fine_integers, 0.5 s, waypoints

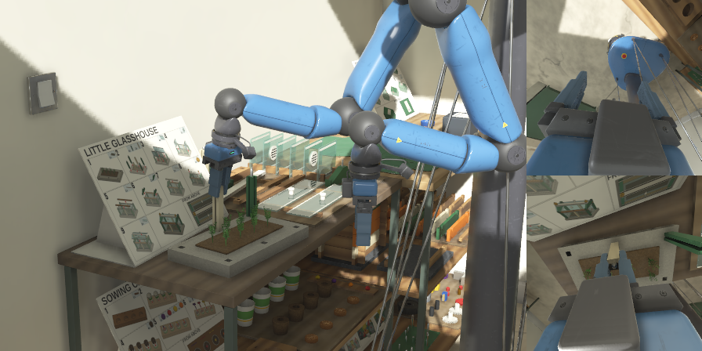R 554 -9 137, 15 -9 -98, -52 -85 0, 19. L 211 251 134, 0 0 -100, 0 -100 0, 94. Base. Camera 301 1917 734, 7 -96 -28, -100 -7 1
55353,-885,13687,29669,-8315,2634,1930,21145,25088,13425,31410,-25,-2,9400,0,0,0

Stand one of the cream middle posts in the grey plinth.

55362,-877,12872,29672,-8320,2653,39,21149,25087,13426,31410,-25,-3,9400,1,14,6
